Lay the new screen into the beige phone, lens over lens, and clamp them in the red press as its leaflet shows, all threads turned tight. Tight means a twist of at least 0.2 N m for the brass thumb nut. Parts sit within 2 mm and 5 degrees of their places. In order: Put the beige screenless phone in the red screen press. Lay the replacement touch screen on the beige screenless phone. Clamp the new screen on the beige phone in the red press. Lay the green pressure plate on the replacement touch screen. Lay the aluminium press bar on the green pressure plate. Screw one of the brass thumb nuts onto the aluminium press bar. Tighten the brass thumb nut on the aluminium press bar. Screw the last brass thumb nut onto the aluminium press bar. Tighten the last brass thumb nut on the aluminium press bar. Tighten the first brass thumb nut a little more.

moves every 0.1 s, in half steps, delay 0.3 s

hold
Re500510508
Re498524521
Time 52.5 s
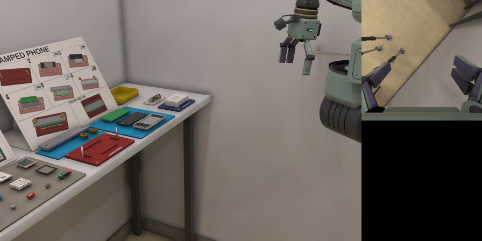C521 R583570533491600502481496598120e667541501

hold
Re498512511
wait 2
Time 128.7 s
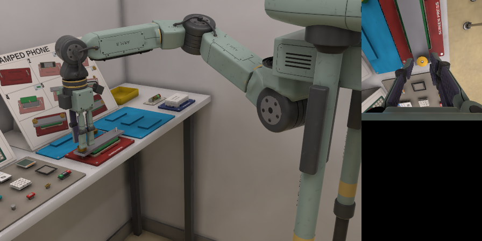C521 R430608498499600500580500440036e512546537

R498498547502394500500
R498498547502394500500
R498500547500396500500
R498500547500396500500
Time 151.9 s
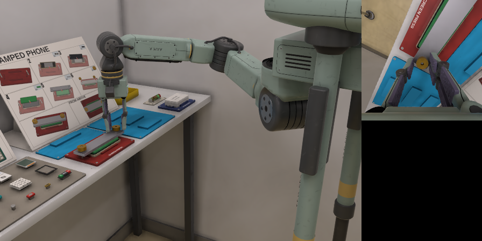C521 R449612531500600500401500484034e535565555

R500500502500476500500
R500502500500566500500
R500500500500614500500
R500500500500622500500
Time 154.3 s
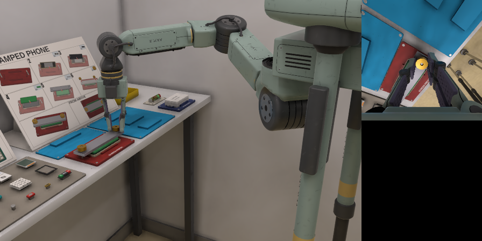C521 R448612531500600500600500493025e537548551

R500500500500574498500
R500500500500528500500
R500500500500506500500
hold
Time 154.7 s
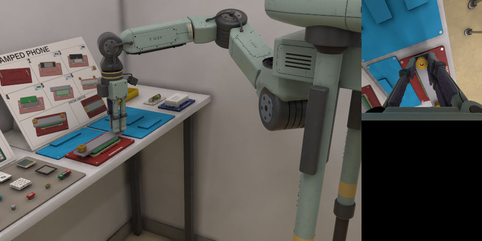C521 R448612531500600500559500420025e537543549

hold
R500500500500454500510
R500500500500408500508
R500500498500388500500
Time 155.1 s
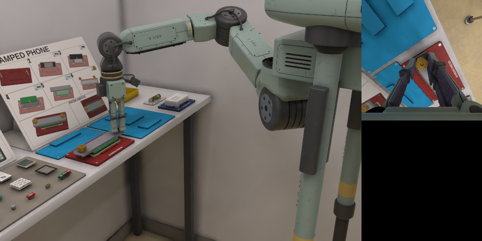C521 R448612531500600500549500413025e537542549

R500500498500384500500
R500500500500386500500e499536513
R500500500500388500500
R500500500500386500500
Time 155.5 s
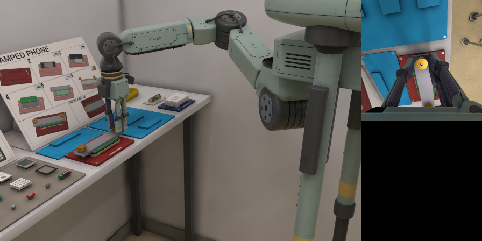C521 R448612531500600500586500449033e536545550

R500500500500388500500
R500500498498388500500
R500502500500386500500
R500500500500388500500
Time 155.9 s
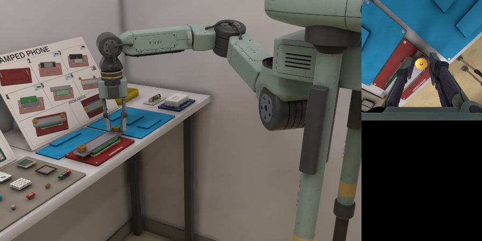C521 R448612531500600500595500530033e536552552

R500500500500388500500
R500500500500386500500
R500500500500388500500
R502500500500388500500
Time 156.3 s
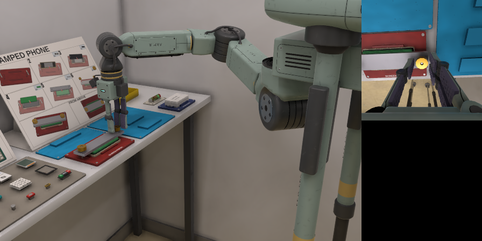C521 R448612531500600500543500590033e536556553

R500500500498388500500
R500500500498386500500
R500500500500386500500
R500502500500386500500
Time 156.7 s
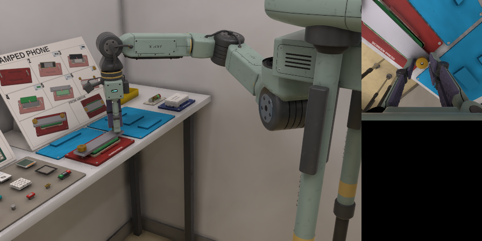C521 R448612531500600500462500593033e535560554

R500500500500388500500
R500500502500386500500
R500500500500386500500
R500502500500386500500
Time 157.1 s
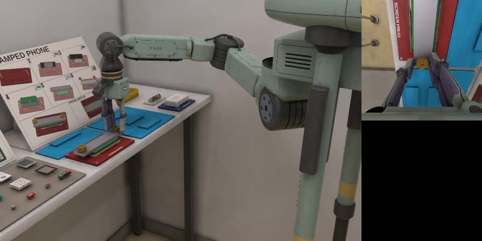C521 R448612531500600500406500534033e535563554

R500500500500386500500e496518501
R500500500500384500500
R498500500500386500500e504484499
R498500500500386500500
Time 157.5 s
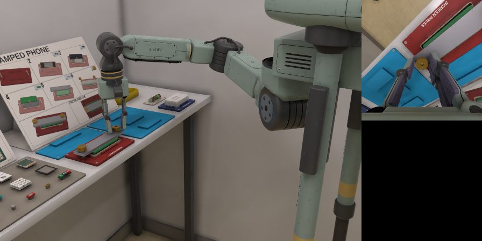C521 R448612531500600500411500454033e534566555

R500498500500404500488
R500502500500482500500
R500500500500566500500
R502498500500610500500
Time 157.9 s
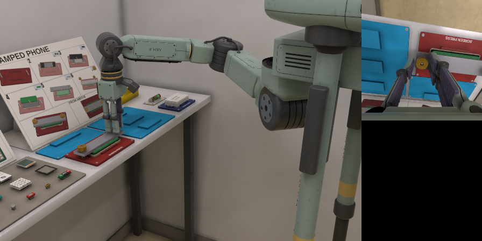C521 R448612531500600500475500403033e534565555

R502498500500620500500
R502498500500618500500
R502498500500618500496
R502498500500618500500
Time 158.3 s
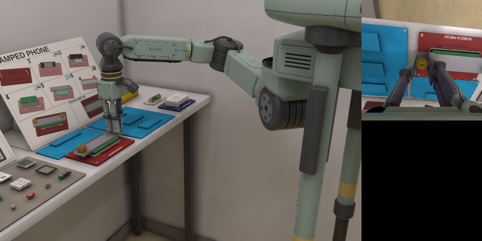C521 R448613531500600500450500413025e535564555

R502498500500620500500
R502498500500618500500
R502498500500618500500
R500498500500616500500
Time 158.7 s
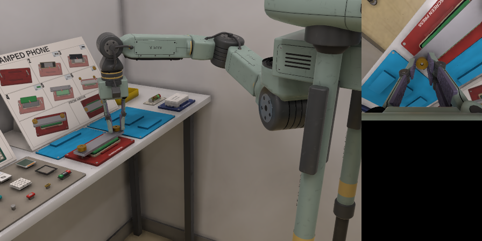C521 R448613531500600500402500482025e535561554

R500498500500620498500
R500498500500620498500
R502498500500618500500
R502498500502620500500
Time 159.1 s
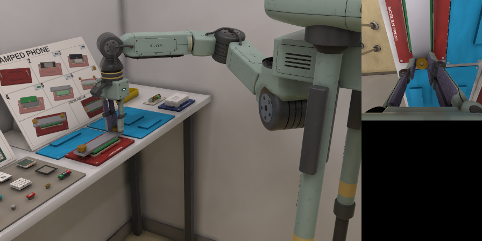C521 R448613531500600500422500563025e536557554

R502498500502622498500
R500498500500620498500
R500498500500620500500
R500498500500620500500e498498498
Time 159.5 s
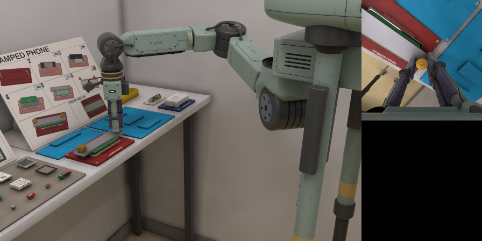C521 R448613531500600500499500600025e537551552

R502500500500612500500
R502498500500570500500
R502498500500526498500
hold
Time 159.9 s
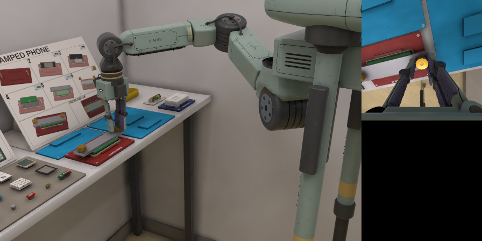C521 R448613531500600500576500565025e536548551

hold
R502498500500528500490
R502500500500558500500e501510504
R502500500500570500500e497520507
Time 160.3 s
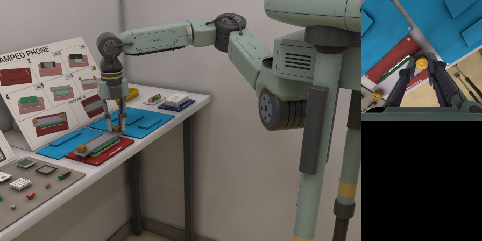C521 R448613531500600500592500538025e536547551

R502500500500570500500
R502500500500570498500
R502500500500572498500e499490496
R502500500500572500500e499512504
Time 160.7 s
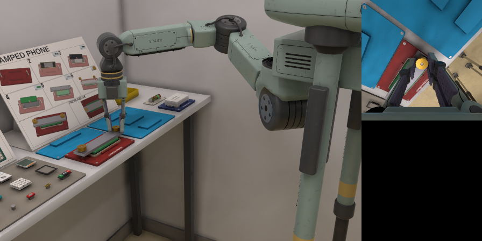C521 R448613531500600500600500506024e537548551

R502500500500566500500
R502500500500542498500
R500500500500518498500
hold
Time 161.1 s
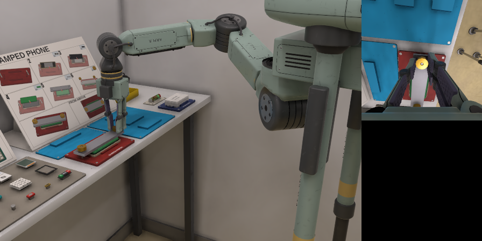C521 R448613531500600500590500455025e537548551

hold
R500500500500524500500e502504502
R502500500500546500500
R502500500500558500500
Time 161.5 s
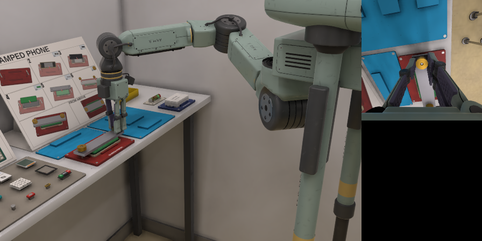C521 R448613531500600500579500439024e536548551

R500500500500556500500
R500500500500536500500
hold
hold
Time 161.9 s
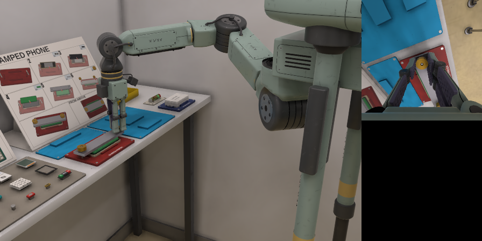C521 R448613531500600500561500421024e537547551

hold
R500500500500452500510
R500500500500404500509
R500500500500384500500
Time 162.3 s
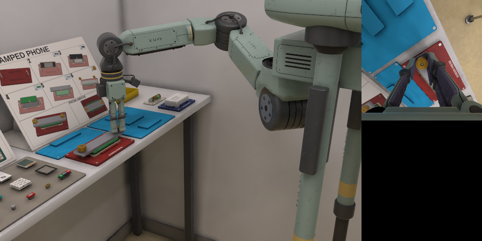C521 R448613531500600500548500412024e537546550

R500500498500382500500
R500500498500384500500
R500500500500382500500
R500500500500382500500
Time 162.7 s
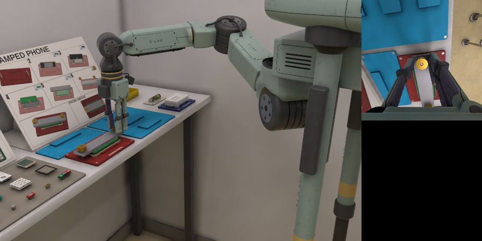C521 R448613531500600500587500451033e536549551

R500500500500394500483
R500500500500460500500
R500500498500528500500e498502500
R500500500500564500500
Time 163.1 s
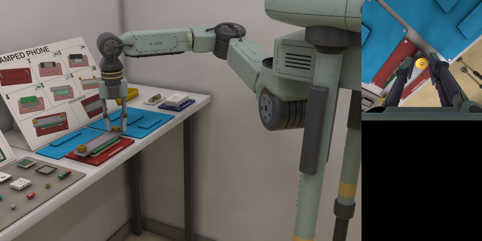C521 R448613531500600500594500533033e536554553

R500500500500572500500
R500500500500572500500
R500500500500572500500
R502500498500572498500
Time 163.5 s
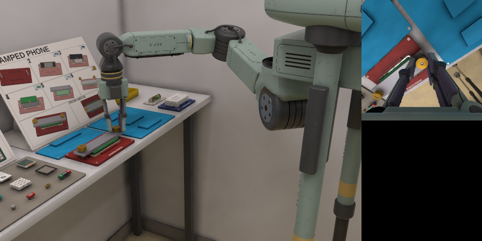C521 R448613531500600500595500532025e536555553

R502500500500568498500
R500500500500542500500
R500500500500518500500
hold
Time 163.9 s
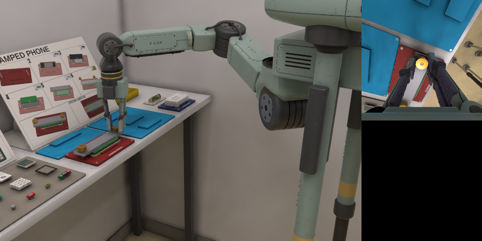C521 R448613531500600500598500480025e536551552

hold
R500500500500524500500
R500500500500548500500
R500500498500558500500
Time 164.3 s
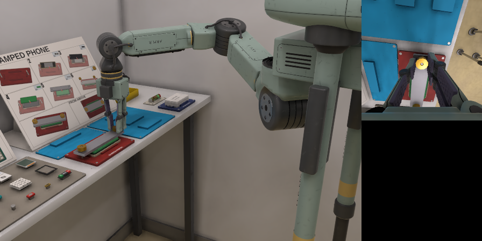C521 R448613531500600500593500462024e536550552

R500500500500554500500
R500500500500534500500
hold
R500500500
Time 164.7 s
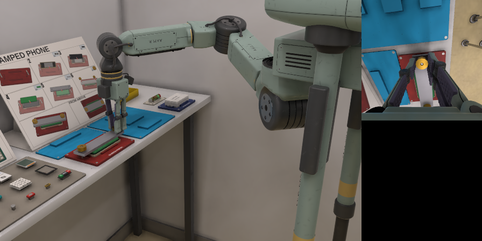C521 R448613531500600500579500439025e536548551

hold
R500500500500500500512
hold
R500498500
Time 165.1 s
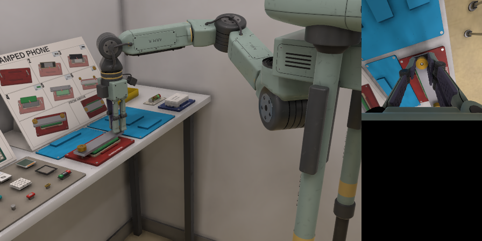C521 R448613531500600500569500428024e536547551

R500484500500494500500
R499470496500482500500
R492470483500456500500
R483478467500428500500
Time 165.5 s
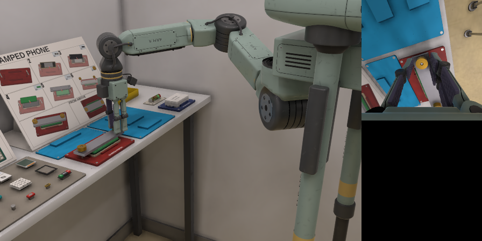C521 R448612531500600500569500428036e536547551

R476488454500408500500e464520493
R473492449500398500500e458526493
R472496447500392500500
R472498445500392500500
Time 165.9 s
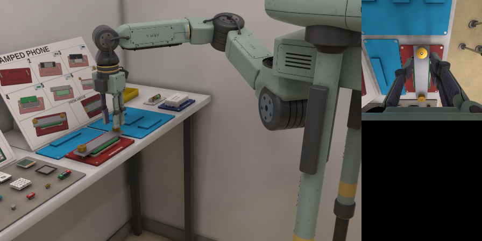C521 R446607527500600500592500460036e534546550

R472500447500394500500
R470500445500390500500
R472502447500390500500
R472502447500392500500
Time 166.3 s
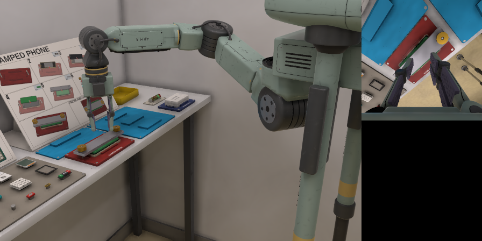C521 R440606515500600500593500536036e525551548

R473506449498394500500
R475510450498398500500
R482518463500420502500
R487524476500440502500
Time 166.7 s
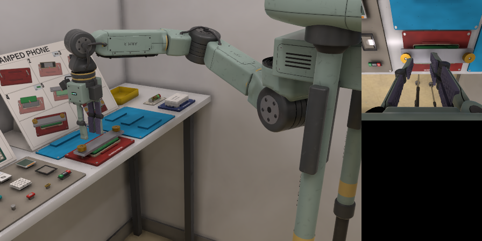C521 R434606504500600500538500592036e516555543

R494526489500468500500
R499522496
R500514500
R500504502
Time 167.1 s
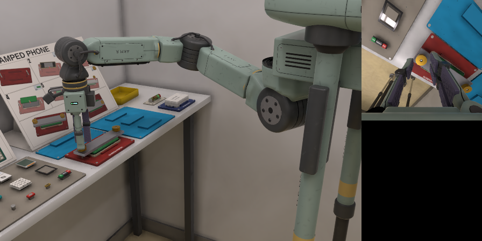C521 R430610497500600500485500599036e509559540

hold
hold
R500500500500500500480
hold
hold
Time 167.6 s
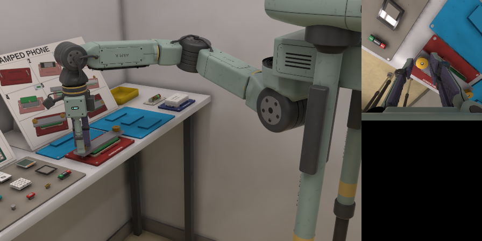C521 R430613497500600500484500599036e509560540

hold
hold
hold
hold
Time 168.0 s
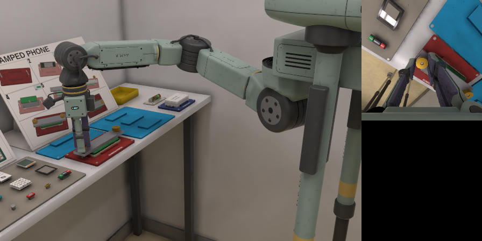C521 R430613497500600500484500599025e509560540

hold
R500500498500516500500
R500500498500542500500
R500500500500564500500e500500500
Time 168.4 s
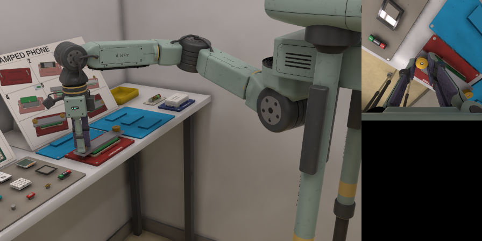C521 R430613497500600500484500599024e509560540

R500500500500570500500
R500500500500572500500
R500500500500572500500
R500500500500570500500
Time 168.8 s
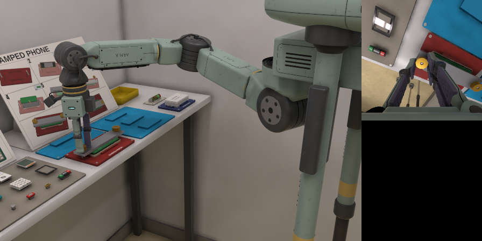C521 R430613497500600500511500599024e509560540

R500500500500570500500
R500500500500558500500
R500500500500530500500
hold
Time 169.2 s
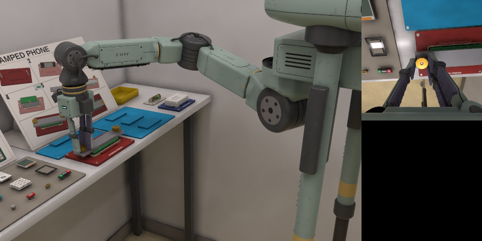C521 R430613497500600500559500581024e509558540

hold
R502500500500524500500
R502500500500548500500
R502500500500558500500
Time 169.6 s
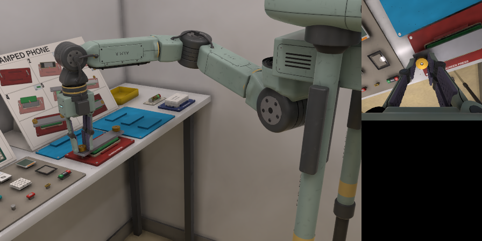C521 R430613497500600500577500564024e509557540

R502500500500558498500
R502500500500558498500
R502500500500554500500
R502500500500534500500
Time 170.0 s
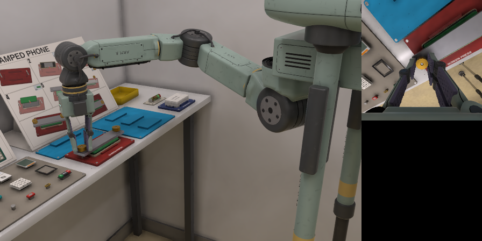C521 R430613497499600500591501541024e510555539

hold
hold
R502500500500524500500
R502500500500546500500
